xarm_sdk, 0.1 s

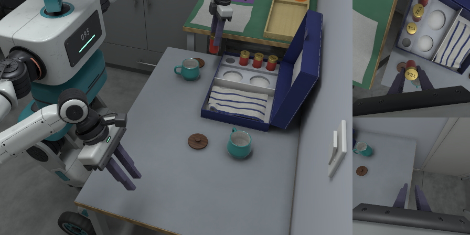R 451 -360 219, 42 1 -91, 0 -100 -1, 26. L 477 419 158, -10 -7 -99, 53 -85 0, 39. Base. Camera 717 -773 945, -23 65 -72, 95 32 -1
right.set_servo_cartesian([451.5, -360.3, 219.5, -179.7, -24.9, 0.1])
right.set_gripper_position(171)
left.set_servo_cartesian([477.3, 419.0, 158.5, 179.8, 6.8, 32.0])
left.set_gripper_position(257)
base.move(0.0, 0.0, 0.0)

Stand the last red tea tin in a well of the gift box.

left.set_servo_cartesian([523.2, 454.2, 149.5, 179.7, 6.1, 36.9])
left.set_gripper_position(193)
base.move(0.1, 0.0, 0.0)
